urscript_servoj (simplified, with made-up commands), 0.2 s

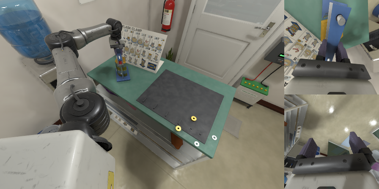R joints 100 62 -90 109 98 -97 47, 479 -335 299, 0 0 -100, 0 -100 0, 94. L joints 86 119 -91 75 -86 86 51, 91 827 207, 0 0 -100, -100 -9 0, 28. Torso joints 413. Base. Head 83 53. Camera 169 74 674, 7 60 -80, 99 -12 0
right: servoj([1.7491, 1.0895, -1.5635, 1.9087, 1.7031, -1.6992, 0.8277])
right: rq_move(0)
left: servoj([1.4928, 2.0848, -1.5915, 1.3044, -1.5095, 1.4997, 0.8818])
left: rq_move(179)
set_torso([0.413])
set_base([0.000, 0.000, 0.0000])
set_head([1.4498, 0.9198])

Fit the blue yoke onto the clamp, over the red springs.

left: servoj([1.4930, 2.0841, -1.5936, 1.3037, -1.5099, 1.4985, 0.8819])
left: rq_move(147)
set_base([0.000, 0.000, -0.0001])
set_head([1.4482, 0.9198])
